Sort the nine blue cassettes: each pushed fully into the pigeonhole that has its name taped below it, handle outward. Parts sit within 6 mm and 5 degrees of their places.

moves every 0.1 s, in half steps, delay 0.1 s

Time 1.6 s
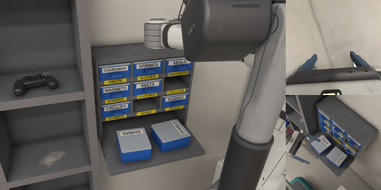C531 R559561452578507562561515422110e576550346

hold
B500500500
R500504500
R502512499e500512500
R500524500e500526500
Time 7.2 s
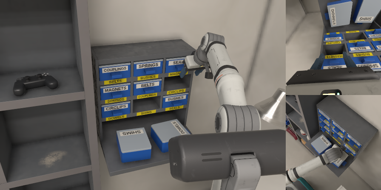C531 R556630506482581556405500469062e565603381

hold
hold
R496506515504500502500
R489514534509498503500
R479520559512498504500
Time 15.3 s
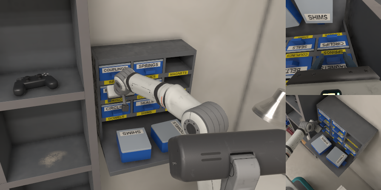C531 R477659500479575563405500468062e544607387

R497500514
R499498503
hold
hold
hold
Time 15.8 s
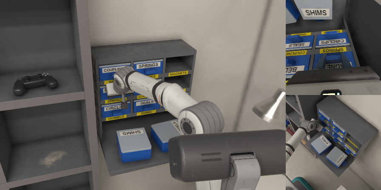C531 R477659501479575563405500468044e543607388

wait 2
R506498487
R511498469
R522496440
R530496418
R534496403
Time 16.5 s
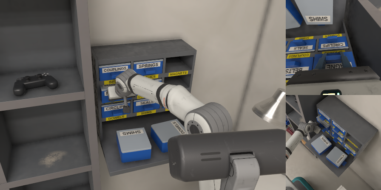C531 R480659493479575563405500468044e547605383

R533498399
R535498397
R538496398
R542494405
R552490420
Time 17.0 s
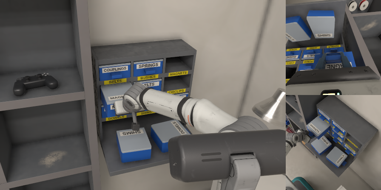C531 R490658464479575563405500468044e565601358

R571480455
R587472490
R595468516
R596464530
R598462536
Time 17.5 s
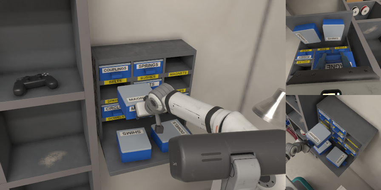C531 R512651461478575562405499468044e573602344

R598464536
R597464534
R599464533
R600464535
R598466536
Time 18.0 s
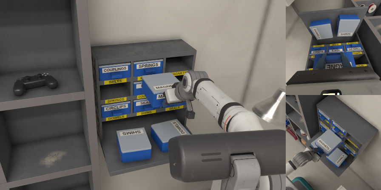C531 R536643469478575562405499468044e569603340

R598466536
R595466538502502499500
R581470547
R562476557
R532484556
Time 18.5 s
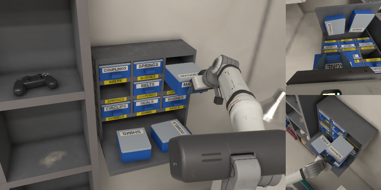C531 R561635481479576562405499468044e563601352

R509490542
R495494525
R496498515
hold
R499498503503500501500
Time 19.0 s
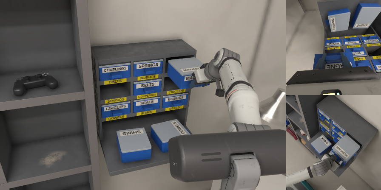C531 R562634488479576562405500468044e564601358

hold
hold
hold
R495498511
R491496523
R491498533501498502500
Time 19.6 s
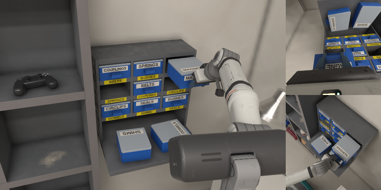C531 R562633488479575563405500468044e564601359

R488498537
R484498549
R475498564
R472498584
R468498596
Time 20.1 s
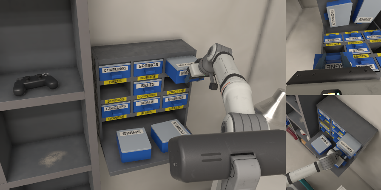C531 R558633500478575562405499468044e565601371

R467500599
R469500590
R477498566
R484498542503500501518
R493498519
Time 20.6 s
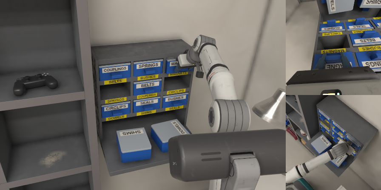C531 R550634525478575562405500468044e564608397

hold
hold
hold
R498502501
hold
hold
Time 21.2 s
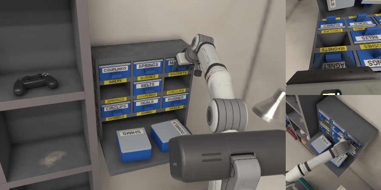C531 R549634526479575563405500468062e563608397

R504502488
R509502470
R511498445
R501498430
R469500434
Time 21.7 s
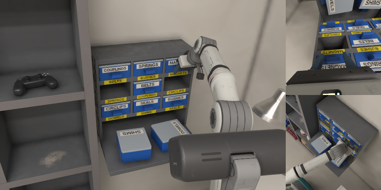C531 R551634518478574563405500468062e564606391

R435502449497500499500
R411504460
R402504464497502499500
R399502467
R401502474
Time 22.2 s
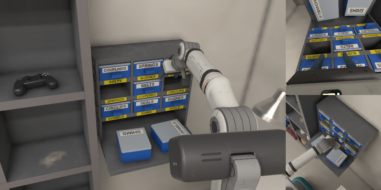C531 R531634506479575562405500469062e561603379

R419500501
R441500530
R462502547
R478502546498500501471
R488498529
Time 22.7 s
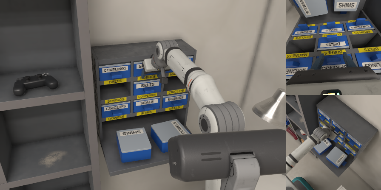C531 R513635512479576562405500469062e555605388

R496498515
R501498504
hold
hold
hold
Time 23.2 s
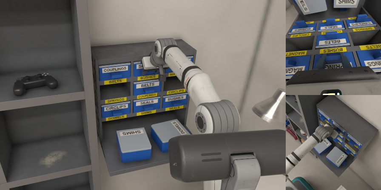C531 R513634514479576562405499469043e554606390

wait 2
R504500488501500497500
R511498469
R520498439
R528498416502498499500
R534498403
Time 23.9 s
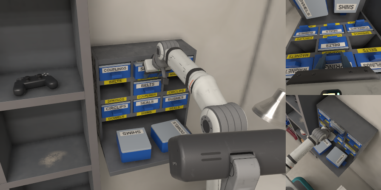C531 R516634505480576562405500469043e556604383

R535498397
R535498397
R534498396
R525502400
R509510405
